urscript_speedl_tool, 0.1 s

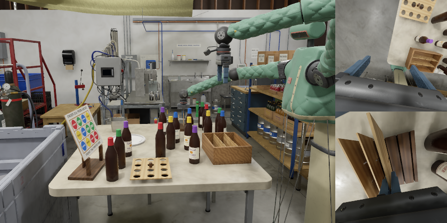R 141 555 2449, 0 100 0, 100 0 -4, 4. L 268 121 1350, 0 100 0, -4 0 100, 110. Base. Camera 667, 0 20 98, 100 1 0

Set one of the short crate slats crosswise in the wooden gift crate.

speedl(in_tool([-0.045, 0.014, -0.263, -0.02, 0.02, -0.09]), a=5) # right
rq_move(255) # right
speedl(in_tool([-0.004, -0.001, -0.002, 0.00, 0.00, 0.00]), a=5) # left
rq_move(0) # left
set_base([0.000, 0.000, 0.00])
